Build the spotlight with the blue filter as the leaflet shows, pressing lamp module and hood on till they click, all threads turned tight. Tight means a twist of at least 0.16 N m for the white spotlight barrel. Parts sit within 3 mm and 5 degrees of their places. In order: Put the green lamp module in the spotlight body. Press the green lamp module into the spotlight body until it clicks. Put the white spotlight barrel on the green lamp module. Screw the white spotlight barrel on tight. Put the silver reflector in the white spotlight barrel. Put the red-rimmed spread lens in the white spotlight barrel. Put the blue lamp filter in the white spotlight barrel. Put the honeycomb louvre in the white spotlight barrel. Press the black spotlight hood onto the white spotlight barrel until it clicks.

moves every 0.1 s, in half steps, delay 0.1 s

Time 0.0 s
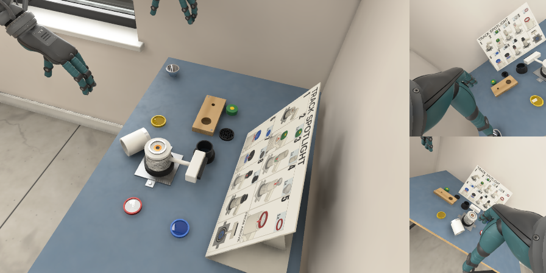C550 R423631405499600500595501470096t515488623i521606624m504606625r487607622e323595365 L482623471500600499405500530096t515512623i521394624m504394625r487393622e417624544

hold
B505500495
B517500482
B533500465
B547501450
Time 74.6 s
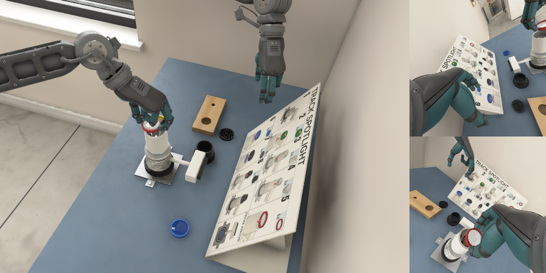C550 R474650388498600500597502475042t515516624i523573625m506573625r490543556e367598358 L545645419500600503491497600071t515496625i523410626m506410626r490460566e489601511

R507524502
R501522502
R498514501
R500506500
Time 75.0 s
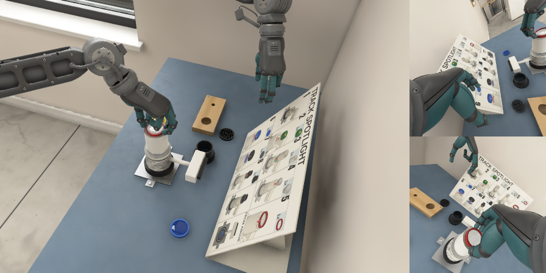C550 R475654388497600500597503475042t515515625i523573625m506573625r490543556e368599359 L545645419500600503491497600071t515496625i523410626m506410626r490460566e489601511

hold
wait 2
R500500500500500500500
hold
hold
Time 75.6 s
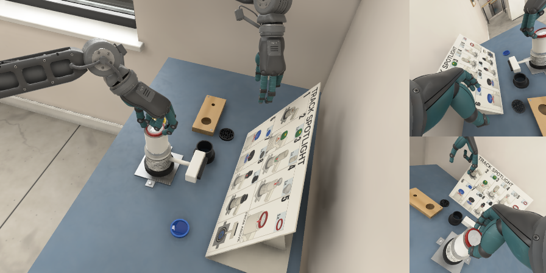C550 R475654388498600500597502475042t515515625i523573625m506572625r490543556e368599359 L545645419500600503491497600071t515496625i523410626m506410626r490460566e489601511

hold
Rt501508499i500497500m500497499
R500504500t500501500i500499500m500499500
Rt500498500i500502500m500502500
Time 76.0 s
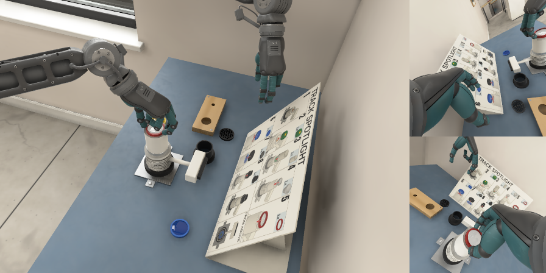C550 R475654388498600500597502475043t515514625i524573625m506572624r490543556e368599359 L545645419500600503491497600071t515496625i523410626m506410626r490460566e489601511

R498504501501500502500t500496500i500504500m500504500
Rt500494500i500509500m500511501r500499502
Rt500491499i500512500m500517501r500499505
Rt500495499m500519501r500499505
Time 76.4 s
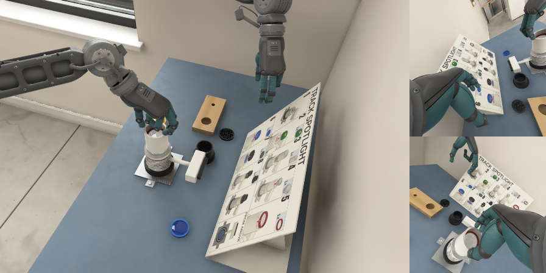C550 R475654388497600500597503475059t515508624i524582625m506581625r490542558e368599359 L545645419500600503491497600071t515496625i523410626m506410626r490460566e489601511

Rt500498500i500505500m500510500r500499506
Rm500500501r500499505
Ri500501500r500499504
Rm500497500
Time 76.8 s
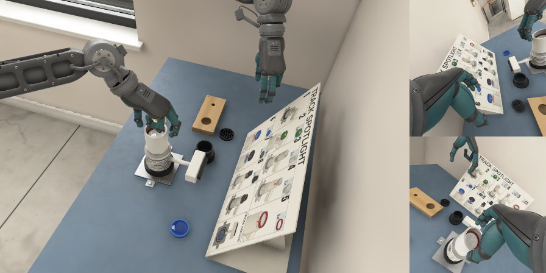C550 R475654388497600500597503475067t514505624i524587625m506589626r490541565e368599359 L545645419500600503491497600071t515496625i523410626m506410626r490460566e489601511

Rt501501500
Rr500500501
hold
R501496494
R504488482
R510486461
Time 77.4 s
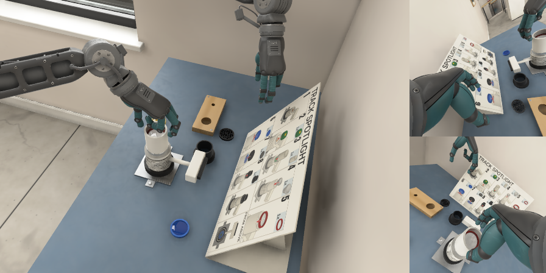C550 R475653387497600501597503475066t515506624i524587625m506588625r490540566e368598359 L545645419500600503491497600071t515496625i523410626m506410626r490460566e489601511

R519502431499500498500
R525522409499498498500
R528536396
R531540391500498497500
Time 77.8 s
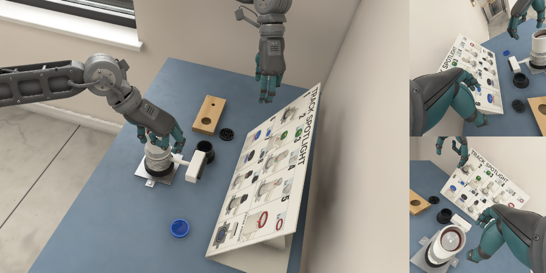C550 R480657370497600500597503476066t515506624i524587625m506588625r490540566e369596358 L545645419500600503491497600071t515496625i523410626m506410626r490460566e489601511

R533542390
R530548392
R527558399
R524568412499498498500
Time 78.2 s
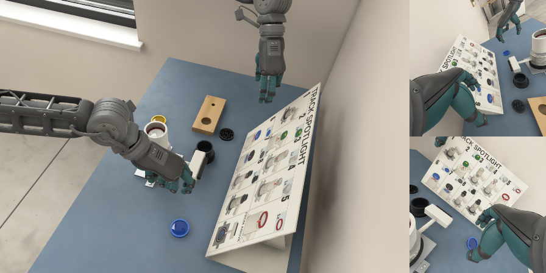C550 R486667347498600501597502476066t515506624i524587625m506588625r490540566e376596359 L545645419500600503491497600071t515496625i523410626m506410626r490460566e489601511

R518576435
R512576460498500497500
R505564483
R500544497499500498500
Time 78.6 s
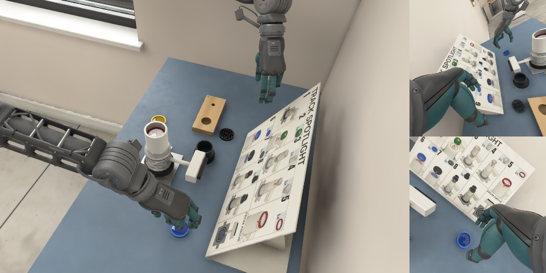C550 R488681338499600500597500477066t515506624i524587625m506588625r490540566e385600364 L545645419500600503491497600071t515496625i523410626m506410626r490460566e489601511

R500520500
R500506500
hold
hold
hold
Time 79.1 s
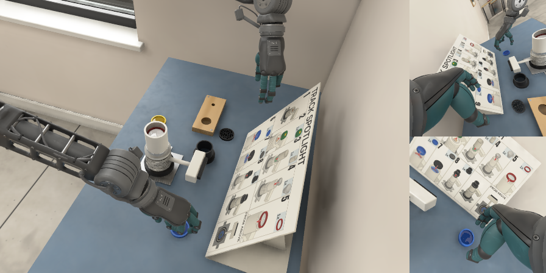C550 R489684338500600500597500477066t515506624i524587625m506588625r490540566e385600365 L545645419500600503491497600071t515496625i523410626m506410626r490460566e489601511

R507516505t500501500i500499500m500499500
R513530510t500506500i500496500m500497500r500500499
R513538513t500504500m500496500r500499500
R509536508t500504500m500498500r500500499
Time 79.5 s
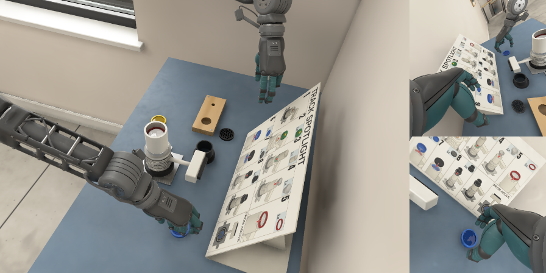C550 R490689339500600500597500477059t515510624i524584625m506585625r490540566e390602369 L545645419500600503491497600071t515496625i523410626m506410626r490460566e489601511

R504534502t499500500r500500501
R504530502501500502500m500499500
R501518502
hold
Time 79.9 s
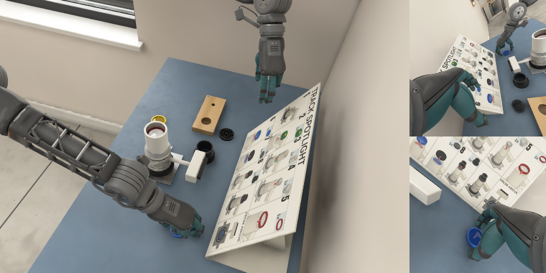C550 R491694340499600500597501477059t515509624i524583625m506583625r490540567e394603372 L545645419500600503491497600071t515496625i523410626m506410626r490460566e489601511

Rt501502500
Rt501503500r500500499
Rt500507500i500495500m500496501
Rt500511500
Rt500506500i500495500m500495500
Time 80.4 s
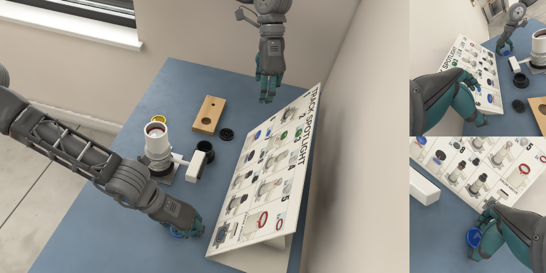C550 R492694339500600500597500477053t515513624i524579625m506582625r490540566e394603373 L545645419500600503491497600071t515496625i523410626m506410626r490460566e489601511

Rt500504500i500495500m500495500
Rt500504500i500495500m500495500
Rt500504500m500495500
Rt500502500i500500501m500499500
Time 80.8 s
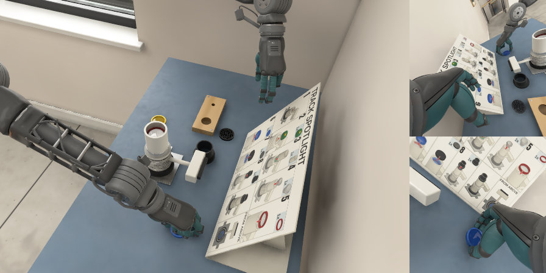C550 R492694339499600500597501477045t515515624i524575625m506576625r490540566e394603373 L545645419500600503491497600071t515496625i523410626m506410626r490460566e489601511

Rt501506500i500498500m500499500r500500499
Rt501511498i499496499m500498499r500500497
Rt501512498m500497499
R497504502t501513498i499493499m500495499r500500497
R497484502r500500497e485490481
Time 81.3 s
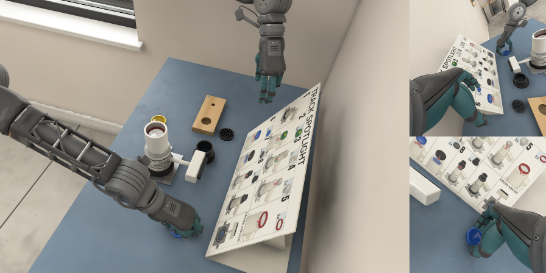C550 R491694339499600500597501477043t515517624i523575625m506576625r490540563e394603373 L545645419500600503491497600071t515496625i523410626m506410626r490460566e489601511

R497456505
R491422517r500500497
R483402536
R473396557r500501497
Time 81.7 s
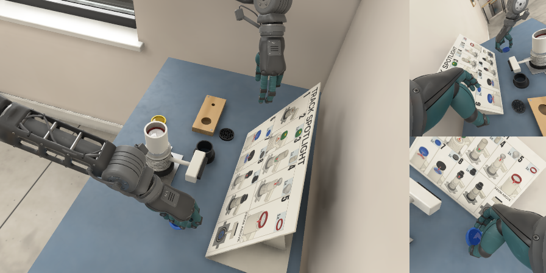C550 R490680343499600500597501477043t515517624i523575625m506575625r490540559e384599364 L545645419500600503491497600071t515496625i523410626m506410626r490460566e489601511

R467398572500500500500
R464402580
R463406585r500501499
R460412591
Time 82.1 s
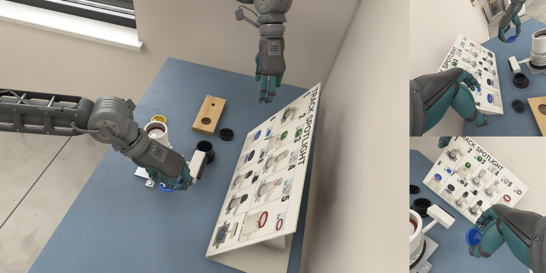C550 R483660359500600499597500477043t515517624i523575625m506575625r490541557e370595357 L545645419499600503491497600071t515496625i523410626m506410626r490460566e489601511

R459420596
R459438596r500501499e474488490
R461458592
R467480572500500500500
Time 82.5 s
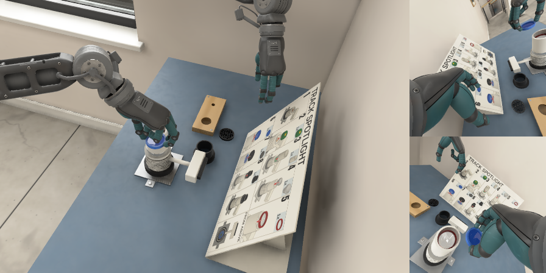C550 R475646378500600499597500477043t515517624i523575625m506575625r490543556e365593355 L545645419499600503491497600071t515496625i523410626m506410626r490460566e489601511

R477494551
R488500527
hold
R501500502
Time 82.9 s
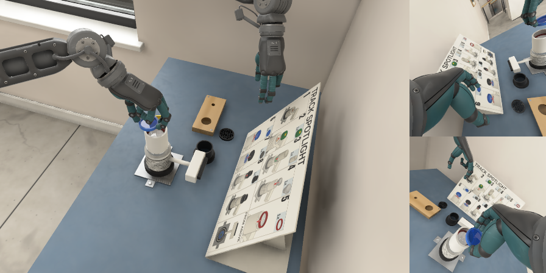C550 R472646385500600499597500477043t515517624i523575625m506575625r490543556e363594356 L545645419500600503491497600071t515496625i523410626m506410626r490460566e489601511

hold
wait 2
R509514508503500500500
R517526515504500502500
R515532516504500502500
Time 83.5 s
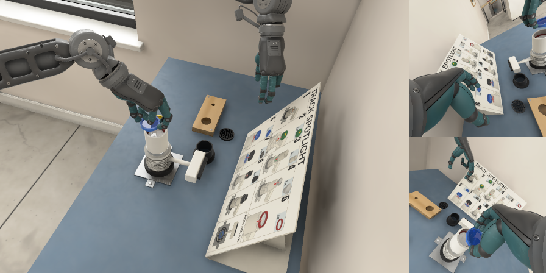C550 R473648387499600501597501477043t515517624i523575625m506575625r490543556e365596357 L545645419500600503491497600071t515496625i523410626m506410626r490460566e489601511

R510526510503500500500
R504524502
R503522500
R501514502
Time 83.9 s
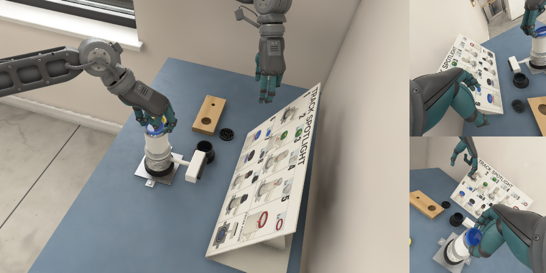C550 R475653388499600502597502477043t515517624i523575625m506575625r490543556e367598358 L545645419500600503491497600071t515496625i523410626m506410626r490460566e489601511

hold
hold
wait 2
Rt500506500i500497500m500498500 L490518500500502500500t500498500m500501499
Rt500499500i500499500m500499500 L478538502500504500500t501490500i500504500m500505499r500500499
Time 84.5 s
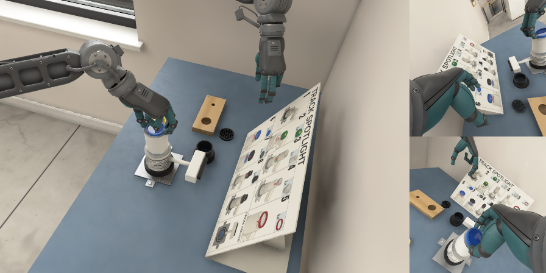C550 R475654388499600502597501477043t515517624i523575625m506575625r490543556e367598359 L545646419500600503491497600070t515496625i523410626m506410626r490460566e488601511

Rt500498500i500502500m500502500 L464564506498508501500t500497500i500501500m500502500r500500501
Rt500497500i500505500m500505500 L457578506497510500500t501488500i500506500m500507500r500500498
Rt500491500i500512500m500512500r500499502 L451594509497512500500t500504500i500500499m500499500r500500501
R499498498t500489500i500512500m500517501r500499505 L451598506497514500500
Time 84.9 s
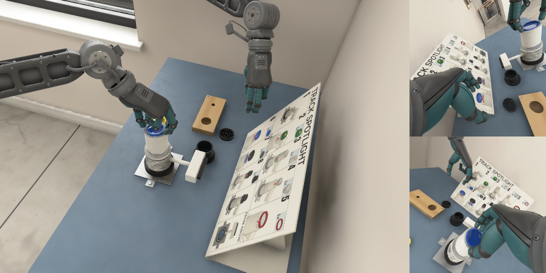C550 R475654388499600502597501477049t515514624i524579626m506576624r490543556e367598359 L537659420500600502497498600057t515487625i523414626m506416625r490460565e485606513

R497482490t500492500m500515501r500499505 L458594505497512500500i500498500
R491466476500502500500m500504500r500499506 L467582503497508500500
R479472445500506500500r500499505 L481564502499506498500
R467494414497508500500m500497500r500499504 L493544501
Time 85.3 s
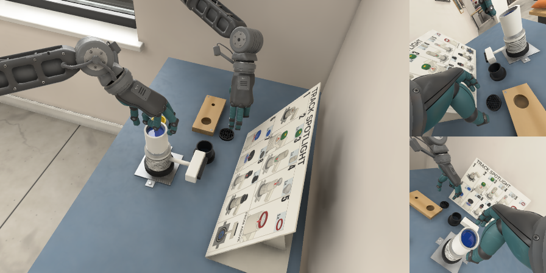C550 R472649383499600502597501475071t515504624i524589625m506591625r490541563e364595356 L529679421500600500505500600066t515494625i523413625m506412625r490460566e478613513

R460512391497508500500e444462478 L499522498500502500500
R459526387497508500500r500500501e447462481 L499508498
R462536395499508498500r500500501
R469544415499508498500
